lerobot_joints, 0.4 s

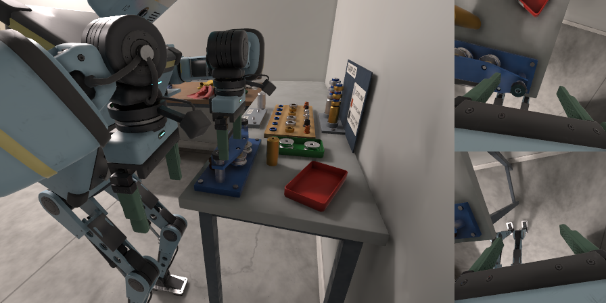R joints 102 65 -51 130 101 -110 60, 378 -291 157, -1 5 -100, 9 -99 -5, 110. L joints 122 4 -79 95 -87 101 -89, 429 -55 146, 0 0 -100, 0 -100 0, 110. Torso joints 364. Base. Camera 569 -535 374, -27 85 -45, 96 28 -4
{"right_j1.pos": 102.3, "right_j2.pos": 64.9, "right_j3.pos": -50.6, "right_j4.pos": 130.1, "right_j5.pos": 101.3, "right_j6.pos": -109.9, "right_j7.pos": 60.2, "right_grip.pos": 100, "left_j1.pos": 122.1, "left_j2.pos": 4.2, "left_j3.pos": -78.5, "left_j4.pos": 94.9, "left_j5.pos": -86.9, "left_j6.pos": 101.2, "left_j7.pos": -88.7, "left_grip.pos": 100, "t1.pos": 363.8, "forward.pos": 0.0, "left.pos": 0.0, "turn_left.pos": 0.0}

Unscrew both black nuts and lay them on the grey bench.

{"right_j1.pos": 109.9, "right_j2.pos": 64.5, "right_j3.pos": -58.1, "right_j4.pos": 129.0, "right_j5.pos": 101.7, "right_j6.pos": -109.1, "right_j7.pos": 60.9, "right_grip.pos": 100, "left_j1.pos": 122.0, "left_j2.pos": 4.2, "left_j3.pos": -78.6, "left_j4.pos": 94.9, "left_j5.pos": -87.0, "left_j6.pos": 101.2, "left_j7.pos": -88.7, "left_grip.pos": 100, "t1.pos": 364.5, "forward.pos": 0.0, "left.pos": 0.1, "turn_left.pos": 0.0}
